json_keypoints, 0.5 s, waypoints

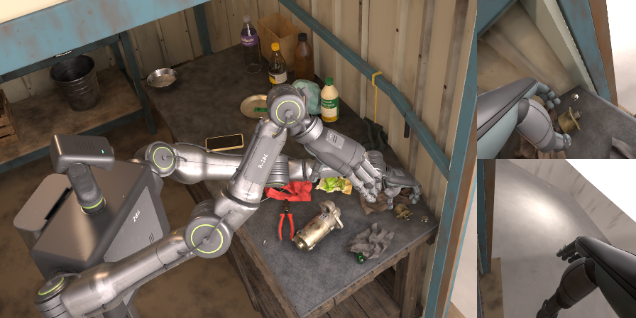R 703 97 737, 0 0 -100, 100 0 0, 114, tips 18 -13 147, 25 124 148, 5 125 149, -15 125 145, -33 123 122. L 790 649 74, 0 0 -100, -80 -60 0, 69, tips 18 -12 148, 28 -98 149, 7 -99 149, -11 -48 78, -25 -46 71. Camera 902 -801 1727, -32 64 -70, 94 33 -13
{"right": {"points": [703.2, 97.2, 857.1, 635.9, 96.9, 737.2, 770.1, 97.0, 736.9], "thumb": [17.7, -12.7, 147.0], "index": [25.1, 124.1, 148.4], "middle": [4.7, 124.6, 149.1], "ring": [-14.9, 125.1, 144.7], "little": [-33.4, 122.9, 122.4]}, "left": {"points": [790.0, 649.7, 194.2, 754.3, 622.9, 74.3, 825.5, 676.0, 74.1], "thumb": [18.3, -12.2, 148.2], "index": [28.2, -98.4, 149.4], "middle": [7.2, -99.1, 149.1], "ring": [-11.4, -48.1, 78.4], "little": [-25.2, -46.4, 71.0]}}

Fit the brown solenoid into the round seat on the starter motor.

{"right": {"points": [703.2, 97.3, 856.7, 636.0, 97.2, 736.8, 770.2, 97.3, 736.7]}, "left": {"points": [789.6, 650.2, 149.2, 758.8, 626.6, 29.1, 821.9, 673.0, 29.3], "thumb": [17.4, -16.8, 148.2], "index": [28.2, -94.1, 149.4], "middle": [7.2, -94.6, 149.1], "ring": [-11.4, -48.3, 78.2], "little": [-24.6, -46.1, 71.2]}}
